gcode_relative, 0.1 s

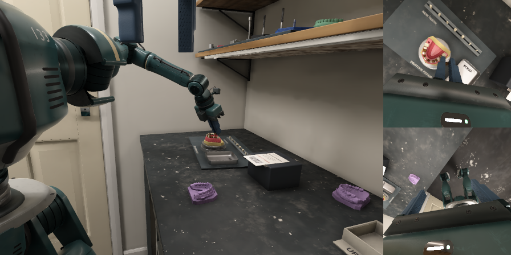R 349 46 374, 0 0 -100, 0 -100 0, 110. L 244 650 103, 24 41 -88, 86 -51 -1, 10. Base. Camera 482 -192 340, -37 90 -25, 92 38 1

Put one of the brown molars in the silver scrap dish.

T2 G91 G1 X5.2 Y-17.2 Z-10.3 A-0.9 B0.3 C5.3 S7.8
